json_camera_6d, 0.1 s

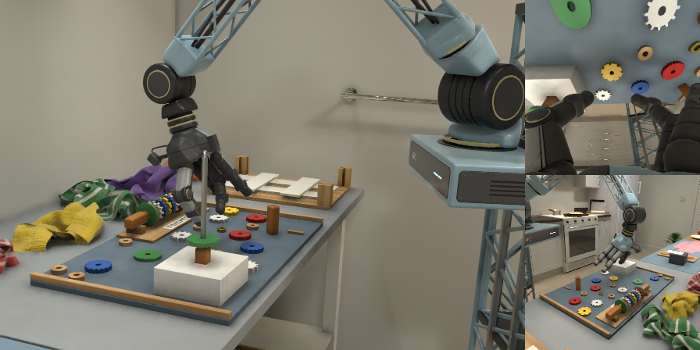R -108 77 1267, 28 95 10, 41 -21 89, 62, tips 0 -44 168, 30 124 157, 0 42 171, -30 122 159. Camera 1243, 4 -98 -22
{"arm": {"position": [-0.108, 0.077, 1.267], "rotation": [-0.868, 0.213, 0.448, 0.407, -0.211, 0.889], "gripper": 0.062, "thumb": [0.000, -0.044, 0.168], "index": [0.030, 0.124, 0.157], "middle": [0.000, 0.042, 0.171], "ring": [-0.030, 0.122, 0.159]}}

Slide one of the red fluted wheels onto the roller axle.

{"arm": {"position": [-0.092, 0.073, 1.317], "rotation": [-0.857, 0.139, 0.496, 0.464, -0.208, 0.861], "gripper": 0.062, "thumb": [0.000, -0.044, 0.168], "index": [0.030, 0.125, 0.157], "middle": [0.000, 0.042, 0.171], "ring": [-0.030, 0.126, 0.156]}}
